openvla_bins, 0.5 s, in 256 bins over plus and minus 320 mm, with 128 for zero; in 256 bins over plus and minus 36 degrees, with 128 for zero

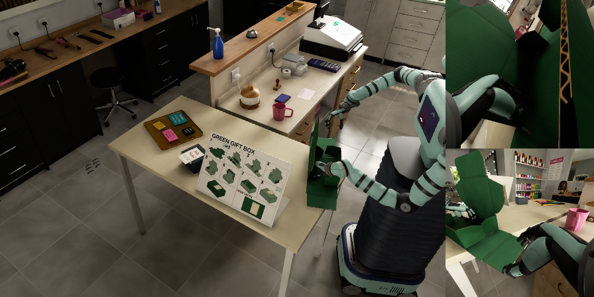R 628 -121 1929, -9 99 -9, -100 -9 0, 54, tips 12 6 105, 18 72 105, 3 72 105. L 458 130 1726, -27 64 72, 50 73 -47, 0, tips 11 -34 102, 16 -44 105, 4 -43 104. Base. Camera 2113, -2 -76 -65

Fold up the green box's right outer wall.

128 134 132 108 157 134 170 128 128 128 128 128 128 128 128 128 128 128 128 128 128 128 0 128 128 128 128 128 128 128 128 128 128 128 128
